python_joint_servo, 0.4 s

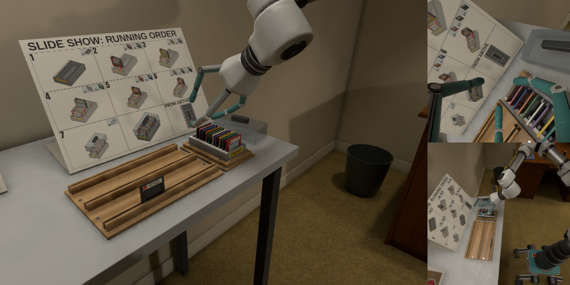R joints 121 55 -122 122 -131 61 83, 627 -219 94, 73 -3 -69, -69 3 -73, 63, tips 0 -38 200, 33 19 199, -33 19 199. Torso joints 303. Base. Camera 153 262 350, 60 -67 -45, -75 -67 0
arm.servo_j([2.108, 0.961, -2.121, 2.127, -2.280, 1.059, 1.456])
arm.gripper.move(0.063)
arm.move_thumb(0.000, -0.038, 0.200)
arm.move_index(0.033, 0.019, 0.199)
arm.move_middle(-0.033, 0.019, 0.199)
torso.move(0.303)
base.move(0.000, 0.000, 0.000)

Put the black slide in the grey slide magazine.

arm.servo_j([2.105, 0.745, -2.028, 2.217, -2.208, 1.247, 1.670])
arm.gripper.move(0.064)
arm.move_index(0.032, 0.019, 0.199)
arm.move_middle(-0.033, 0.020, 0.199)
torso.move(0.302)
